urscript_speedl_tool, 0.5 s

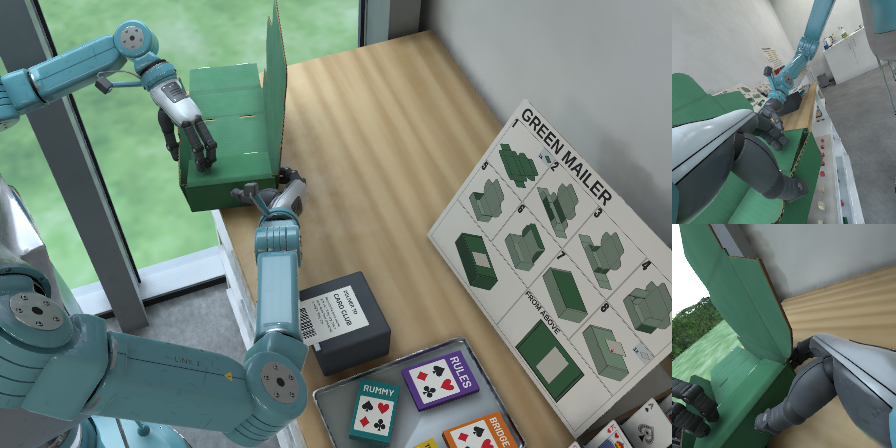R -137 1027 891, -63 39 67, 77 20 61, 82, tips 15 -2 124, 21 96 125, 4 94 125. L -267 1013 940, 9 92 -37, -75 31 59, 58, tips 15 -10 124, 21 -83 125, 4 -83 125. Base. Camera 1908, 0 79 62, 100 1 0

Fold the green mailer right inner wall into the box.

speedl(in_tool([0.000, 0.001, 0.015, -0.38, 0.04, 0.04]), a=5) # right
rq_move(37) # right
set_thumb([0.000, 0.000, 0.000]) # right
set_index([0.000, 0.000, 0.000]) # right
set_middle([0.001, 0.002, 0.000]) # right
speedl(in_tool([-0.003, 0.002, -0.009, 0.04, 0.03, 0.03]), a=5) # left
rq_move(95) # left
set_thumb([-0.001, 0.003, 0.000]) # left
set_index([0.000, -0.003, 0.000]) # left
set_middle([0.000, -0.005, 0.001]) # left
set_base([0.000, 0.000, 0.000])
